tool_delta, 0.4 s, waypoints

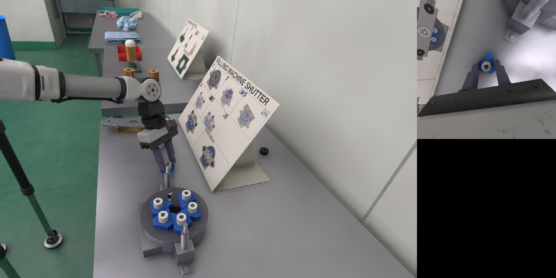R -86 471 557, 27 94 -19, -55 -1 -84, 34. Base. Camera 503, 5 56 83, 100 -8 0

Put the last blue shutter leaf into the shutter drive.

R500500500500500500469
